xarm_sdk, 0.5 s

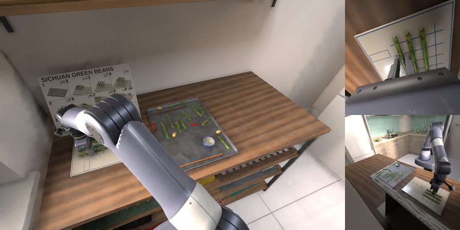R 540 353 28, -1 -1 -100, 100 3 -1, 17. Base. Camera 20 130 674, 68 -22 -70, -30 -95 0
arm.set_servo_cartesian([539.9, 352.8, 27.8, -179.6, 0.5, 91.5])
arm.set_gripper_position(132)
base.move(0.0, 0.0, 0.0)

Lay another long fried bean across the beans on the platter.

arm.set_servo_cartesian([543.5, 338.7, 61.0, -179.6, 0.6, 89.5])
arm.set_gripper_position(178)
base.move(0.1, 0.1, 0.0)
